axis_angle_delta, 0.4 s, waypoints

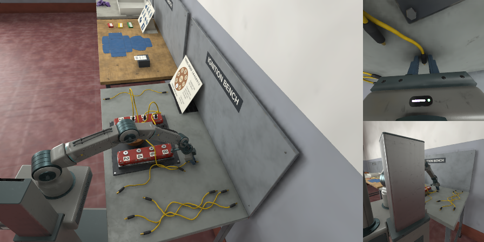R 310 -719 15, -2 -44 -90, 100 -4 0, 24. Base. Camera -518 -511 1210, 70 -8 -71, -3 -100 9

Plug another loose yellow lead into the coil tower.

position: 0.0 0.0 -0.1; rotation: 0.86 0.47 0.19 0.1; gripper: 0.0
